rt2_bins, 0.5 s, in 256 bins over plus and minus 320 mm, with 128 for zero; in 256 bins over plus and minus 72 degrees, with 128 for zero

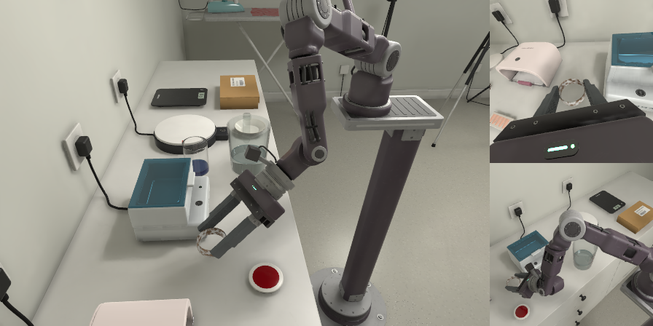R 525 360 82, 75 33 -57, 41 -91 0, 56. Camera 487 798 570, -5 -82 -58, -100 6 0

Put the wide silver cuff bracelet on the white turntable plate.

0 125 120 141 126 131 129 148
